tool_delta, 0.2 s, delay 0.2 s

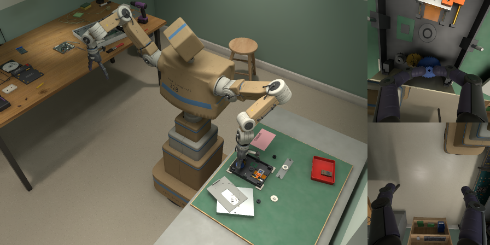R -525 1119 1557, 0 100 0, 80 0 -60, 126, tips 0 -74 146, 0 74 147. L 269 1351 1043, 0 100 0, -36 0 -93, 11, tips 0 15 130, 0 -12 130. Base. Camera 1386, -1 70 71, 100 2 0

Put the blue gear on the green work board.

R500499500 L511502457500500503489t500498499i500504498 B500500500
